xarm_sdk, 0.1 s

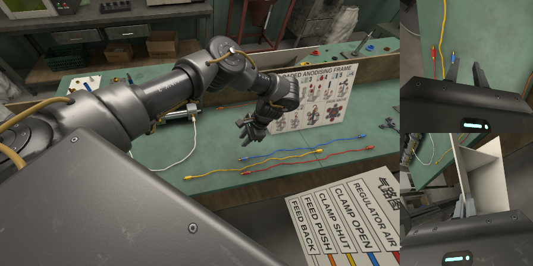R 330 -375 320, 6 62 -79, 53 -69 -50, 3. L 548 96 112, -14 19 -97, 79 61 1, 31. Base. Head 33 55. Camera 111 38 737, 48 31 -82, 54 -84 0
right.set_servo_cartesian([330.1, -375.3, 319.8, -147.7, -21.6, 24.6])
right.set_gripper_position(21)
left.set_servo_cartesian([548.4, 96.0, 111.6, 179.7, -13.5, 127.8])
left.set_gripper_position(240)
base.move(0.0, 0.0, 0.0)
head.move(32.9, 55.0)

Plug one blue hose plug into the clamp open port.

right.set_servo_cartesian([329.9, -374.9, 320.4, -147.4, -21.6, 24.5])
right.set_gripper_position(0)
left.set_servo_cartesian([547.6, 62.9, 94.4, 179.8, -12.9, 134.7])
base.move(0.1, 0.0, 0.0)
